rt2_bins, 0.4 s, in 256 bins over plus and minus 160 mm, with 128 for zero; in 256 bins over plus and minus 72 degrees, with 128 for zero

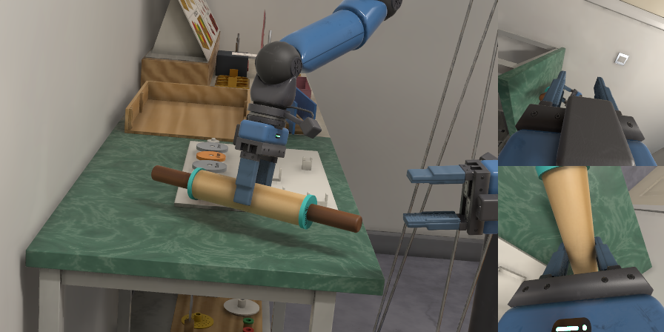R 566 -4 63, 21 13 -97, 82 52 25, 49. L 475 284 146, 90 -43 -8, 12 5 99, 56. Base. Camera 1241 1092 476, -50 -82 -27, -86 50 9

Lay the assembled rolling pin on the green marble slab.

0 132 120 105 129 126 135 147 128 128 128 128 128 128 103 128 128 128
